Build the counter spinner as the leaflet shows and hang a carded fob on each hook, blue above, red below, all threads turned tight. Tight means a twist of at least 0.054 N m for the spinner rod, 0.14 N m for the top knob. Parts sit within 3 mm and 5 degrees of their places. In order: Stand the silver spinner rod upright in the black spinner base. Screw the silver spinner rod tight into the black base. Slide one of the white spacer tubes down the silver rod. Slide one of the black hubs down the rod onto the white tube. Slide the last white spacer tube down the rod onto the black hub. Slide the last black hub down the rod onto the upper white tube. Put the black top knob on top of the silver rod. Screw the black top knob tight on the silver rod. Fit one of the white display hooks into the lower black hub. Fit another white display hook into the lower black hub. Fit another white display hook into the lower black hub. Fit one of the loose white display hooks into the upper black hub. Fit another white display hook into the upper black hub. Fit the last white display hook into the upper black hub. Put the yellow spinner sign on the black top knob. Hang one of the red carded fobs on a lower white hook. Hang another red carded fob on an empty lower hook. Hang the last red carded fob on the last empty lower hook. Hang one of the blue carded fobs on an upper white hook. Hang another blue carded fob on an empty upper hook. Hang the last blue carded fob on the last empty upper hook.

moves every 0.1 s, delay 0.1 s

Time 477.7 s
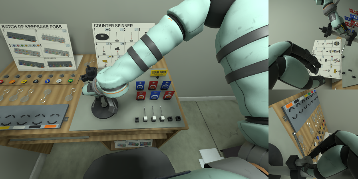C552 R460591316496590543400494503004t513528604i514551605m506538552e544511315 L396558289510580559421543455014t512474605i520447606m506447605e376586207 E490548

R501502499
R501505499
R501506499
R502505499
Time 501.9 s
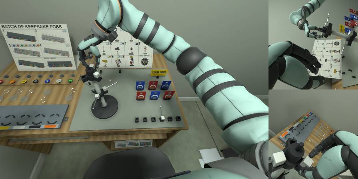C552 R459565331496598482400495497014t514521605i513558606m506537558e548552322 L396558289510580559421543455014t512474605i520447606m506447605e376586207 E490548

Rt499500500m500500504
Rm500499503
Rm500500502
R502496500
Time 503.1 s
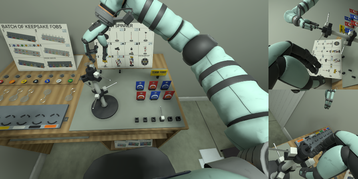C552 R471557329503599490412498452014t513521605i513558606m506537562e551543323 L396558289510580559421543455014t512474605i520447606m506447605e376586207 E490548

R528511488504468501500
R528513489504469501500
R528516489503469501500
R528518489502468501500
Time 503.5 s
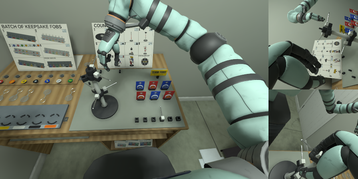C552 R483563325503600498444500417014t513521605i513558606m506537562e557542323 L396558289510580559421543455014t512474605i520447606m506447605e376586207 E490548

R529518489502468502500
R529519489502469502500
R529520489501469502500e512499499
R529520490500468502500e510498499
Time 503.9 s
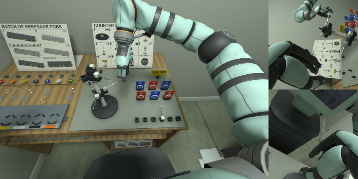C552 R495572321499600502488501401014t513521605i513558606m506537562e563541323 L396558289510580559421543455014t512474605i520447606m506447605e375586207 E490548

R528520490500468503500
R528520490500469503500
R529520490499469502500
R529520490499468502500
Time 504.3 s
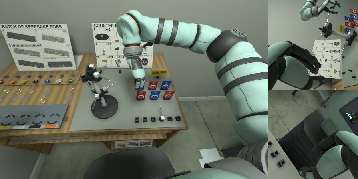C552 R507581317494600499535501406014t513521605i513558606m506537562e568538322 L396558289510580559421543455014t512474605i520447606m506447605e375586207 E490548

R529521490498468502500
R528522490498469502500
R528524491498469502500
R528525491497469502500
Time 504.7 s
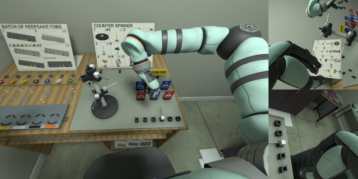C552 R518591313492599493575501433014t513521605i513558606m506537562e573535321 L396558289510580559421543455014t512474605i520447606m506447605e375586207 E490548

R528527491496469501500
R527529491496470501500
R525531491497471501500
R524532491497473500500
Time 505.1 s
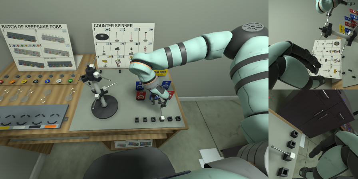C552 R530605309495599484596500474014t513521605i513558606m506537562e575535320 L396558289510580559421543455014t512474605i520447606m506447605e375586207 E490548

R521531492497476500500
R517530493498481500500
R511527495499489500500
R505523496500496500500e499519501
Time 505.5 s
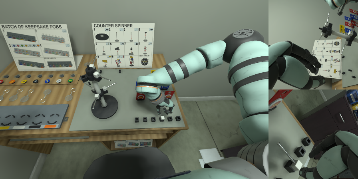C552 R537619306501598479600500502014t513521605i513558606m506537562e575540321 L396558289510580559421543455014t512474605i520447606m506447605e375586207 E490548

R502518496500499500500
R501513496
R501507497
hold
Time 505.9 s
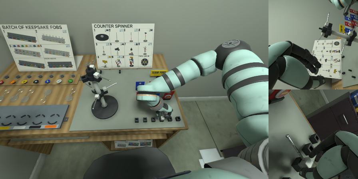C552 R537626305501598479600500503014t513521605i513558606m506537562e574546321 L396559289510580559421543455014t512474605i520447606m506447605e376586207 E490548

hold
Rt500501500i500499500
Rt500506500i500494500
hold
Rt500505500i500494500
Rt500505500i501494500
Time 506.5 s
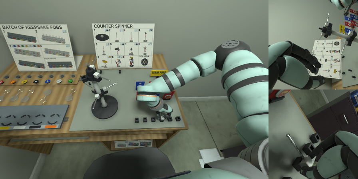C552 R537626305501598479600500503007t513525605i513553606m506537562e575546321 L396559289510580559421543455014t512474605i520447606m506447605e376586207 E490548

Rt499502500i500496500
Rt500507498i501493498
Rt501513496i502487495m500500497
Rt502517494i503483493
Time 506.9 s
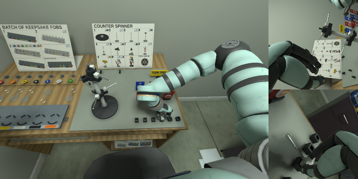C552 R537626305501598479600500503005t513527605i513551606m506537562e575546321 L396559289510580559421543455014t512474605i520447606m506447605e376586207 E490548

R501493499i503484493
R500484499t502518493i503483493m500500497
R492476495500494501500t502517494
R479473488500486501500m500500497
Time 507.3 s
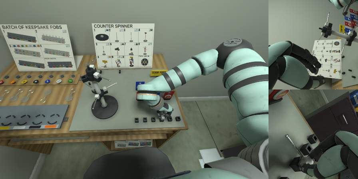C552 R537621304501598479600500504003t513528604i515551606m506537558e574542321 L396559289510580559421543455014t512474605i520447606m506447605e375586207 E490548

R467470481500480500500
R459467478500475499500m500500498
R456465479500472499500
R455464480500471500500m500500498
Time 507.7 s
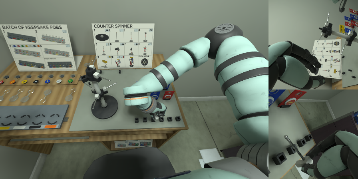C552 R521608297508598481593499537003t513528604i515551606m506537556e551531322 L396559289510580559421543455014t512474605i520447606m506447605e376586207 E490548

R454464483499470501500e450468485
R454464487499469501500
R454464492499469500500t503517494m500501498
R454465498500468500500
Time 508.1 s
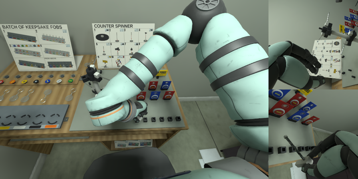C552 R501592291516598486567500575003t513528604i515551606m506537554e531514313 L396559289510580559421543455014t512474605i520447606m506447605e376586208 E490548

R455466505500467501500
R456467512500467501500
R458467519500468501500e499479485
R459467525500468501500
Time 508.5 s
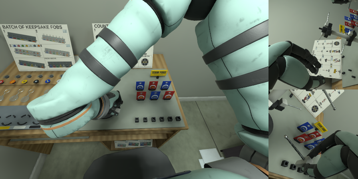C552 R481578295521598495523500597004t513528604i515551606m506538552e526501303 L396559289510580559421543455014t512474605i520447606m506447605e376586208 E490548

R462465530500469501500
R465462532500471502500
R468468534500472502500
R470478535500473501500t504517494
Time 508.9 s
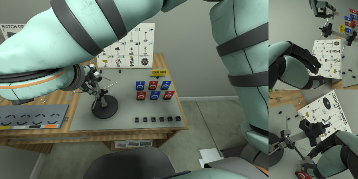C552 R464563307521598504478501597004t513528604i515551606m506538552e530497302 L396558289510580559421543455014t512474605i520447606m506447605e376586208 E490548

R475489531500478501500
R482497525500483502500
R490500516501489502500
R498500507
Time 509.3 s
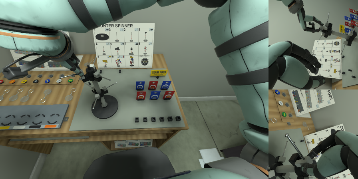C552 R453559319519598510449501586004t515528605i515551606m506538552e531501305 L396558289510580559421543455014t512474605i520447606m506447605e376586207 E490548

hold
hold
hold
R503500500502501500500
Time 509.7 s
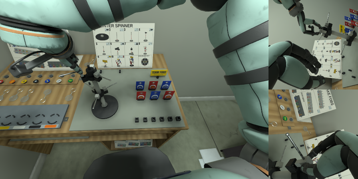C552 R453560320518598511448500585004t515528605i515551606m506538552e531501306 L396558289510580559421543455014t512474605i520447606m506447605e376586208 E490548

R504501499503501500500
R503500499502501499500
R502499499
hold
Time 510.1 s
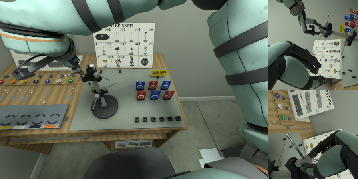C552 R454560320519597514449498586004t515528605i515551606m506538552e530501305 L396558289510580559421543455014t512474605i520447606m506447605e376586207 E490548

hold
R501499499501499500500
hold
R501501499
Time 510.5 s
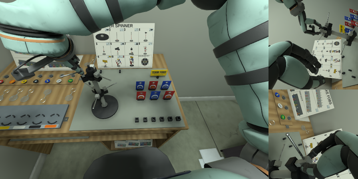C552 R454560320519597514448498585004t515528605i515551606m506538552e530500305 L396558289510580559421543455014t512474605i520447606m506447605e376586207 E490548

R501503499
R502502499
hold
hold
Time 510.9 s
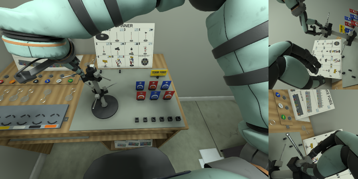C552 R454562320519597515448497585004t515528605i515551606m506538552e530501305 L396558289510580559421543455014t512474605i520447606m506447605e376586207 E490548

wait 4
R501498498
hold
hold
hold
R502502500
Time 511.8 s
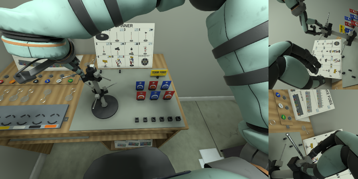C552 R454562320519597515448497585004t515528605i515551606m506538552e530501305 L396558289510580559421543455014t512474605i520447606m506447605e376586207 E490548

R502505500
R502506500
R501506499499500501500
R501503499
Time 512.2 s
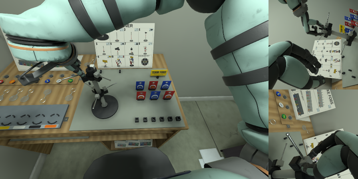C552 R454564320519597514448498585004t515528605i515551606m506538552e530503306 L396558289510580559421543455014t512474605i520447606m506447605e376586207 E490548

hold
hold
hold
Rt502509497i500491497
Rt500499500i500499500
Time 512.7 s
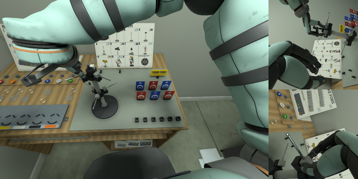C552 R454565320518597514448498585004t515528605i515551606m506538552e530503306 L396558289510580559421543455014t512474605i520447606m506447605e376586207 E490548

Ri500501500
Rt500499500i501502500
Rt500499500i500502500
Rt500498500i500502500
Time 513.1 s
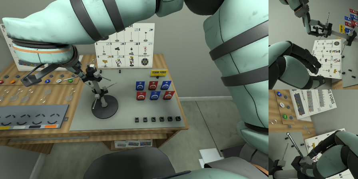C552 R454565320518597514448498585007t515526605i515553606m506538552e530503306 L396558289510580559421543455014t512474605i520447606m506447605e376586207 E490548

Rt499494500i499505500m500499504
Rt498495500i498505500m500498506
Rt498497500m500499507
Rm499500505
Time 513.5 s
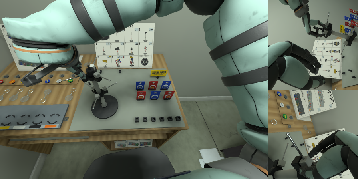C552 R454565320518597514448498585014t514521605i514558606m506536557e530503306 L396558289510580559421543455014t512474605i520447606m506447605e376586207 E490548

Rm499500504
Rm500500502
Rm500500502
hold
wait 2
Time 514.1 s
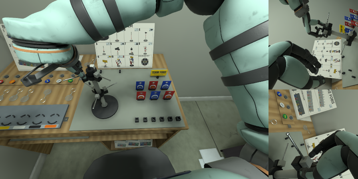C552 R454565320518597514448498585015t513520605i513559606m505536562e530503306 L396558289510580559421543455014t512474605i520447606m506447605e376586207 E490548

R501494498e499501500
R499485497e500497498
R498479497
R498477496
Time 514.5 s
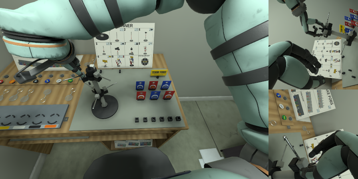C552 R453560320518597514448498585015t513520605i513559606m505536562e530501305 L396558289510580559421543455014t512474605i520447606m506447605e376586207 E490548

R499483496
R500492498
R501497500
hold
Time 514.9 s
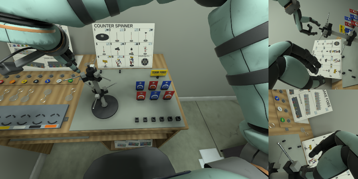C552 R452556319518597514448498585015t513520605i513559606m505536562e530499304 L396558289510580559421543455014t512474605i520447606m506447605e376586208 E490548

hold
Rt500499500i499501500m500500501
Rt499493501i500509501m500501510
Rt499482501i500519500m499511528
Rt500474499i503523499m499536539
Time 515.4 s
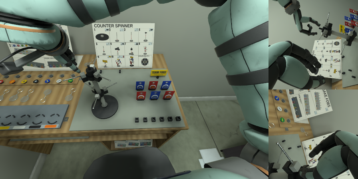C552 R452556319518597514448498585020t513517605i513564607m505536568e530499304 L396558289510580559421543455014t512474605i520447606m506447605e376586208 E490548

Rt500476498i506521498m499545532
Rt501484497i506513498m500542515
Rm502524502
Rm502512499
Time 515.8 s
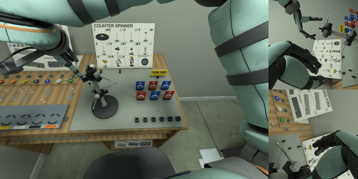C552 R452556319518597514448498585081t513491604i519588605m504582606e530499303 L396558289510580559421543455014t512474605i520447606m506447605e376586207 E490548

Ri501501500
R505497501t500508501i501495501m500495500
R513491507499501502500t500514501i500489501m500487500
R523486514498504505500t500516501i500488500m500487500
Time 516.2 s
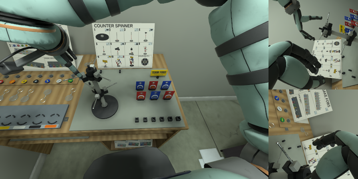C552 R453555320518597513448498586080t513494604i520585606m506586605e533499304 L396559289510580559421543455014t512474605i520447606m506447605e376586208 E490548

R535483522497506507500t499514500i500492499m500487500
R544485529496507509500t499513500i500492499m500487500
R549494532495508510500t500514500i500489500m500488500
R550505532495509510500t500514500i500488500m500488500e554519513
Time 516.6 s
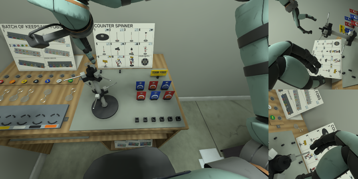C552 R469550331507599507457496590047t512511604i520572605m505569605e554500310 L397558289510580559421543455014t512474605i520447606m506447605e376586208 E490548

R548513531496509510500t500511500i500488500m500488500e552525511
R546518530497509510500t500507500i500488500m500490500
R546521530497508510500t500502500i500495500m500495500
R546522529497508510500t500502500i500495500m500497500
